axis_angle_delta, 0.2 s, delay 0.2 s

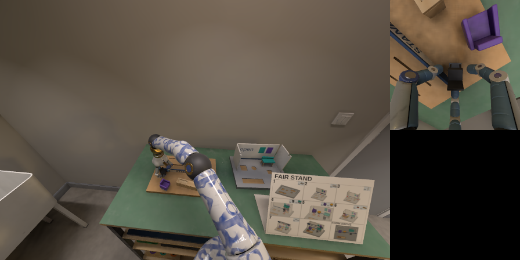R 533 418 920, 0 -1 -100, -34 94 0, 53, tips 0 -35 146, 30 17 146, -30 17 146. Base. Camera 28 160 1621, 81 8 -58, 10 -100 0

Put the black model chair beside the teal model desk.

position: 0.0 0.0 -0.1; gripper: 4.3; thumb: 0.0 0.5 -0.1; index: -0.6 -0.3 -0.1; middle: 0.6 -0.3 -0.1
base: 0.0 0.0 0.0
